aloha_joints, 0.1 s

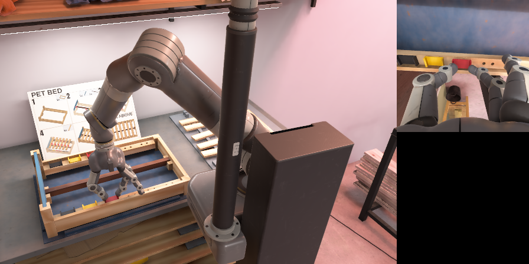R joints -86 39 -43 115 29 56 86, 334 379 96, -11 1 -99, 10 -100 -2, 23, tips 0 -24 176, 30 94 176, 0 22 177, -30 95 176. Torso joints 837. Base. Camera -590 444 919, 78 -32 -54, -36 -93 3
[-1.509, 0.685, -0.751, 2.009, 0.502, 0.972, 1.493, 0.15, 0.000, -0.024, 0.176, 0.030, 0.094, 0.176, 0.000, 0.022, 0.177, -0.030, 0.095, 0.176, 0.837, 0.000, 0.000, 0.000]

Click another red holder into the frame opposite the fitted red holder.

[-1.496, 0.709, -0.732, 2.008, 0.530, 0.952, 1.484, 0.05, 0.000, -0.016, 0.173, 0.030, 0.094, 0.176, 0.000, 0.010, 0.173, -0.030, 0.095, 0.176, 0.837, 0.000, 0.000, 0.000]
